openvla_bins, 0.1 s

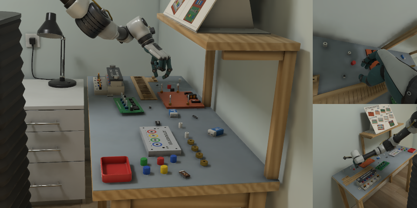R 18 -124 1727, -4 95 31, 91 16 -39, 23, tips 15 28 124, 23 66 126, 6 66 125, -10 40 66, -22 39 60. Base. Camera 474, 4 -95 -31

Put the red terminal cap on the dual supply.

135 131 132 127 128 128 63 128 128 128 128 128 128 128 128 128 128 128 128 128 128 128 128 128 128
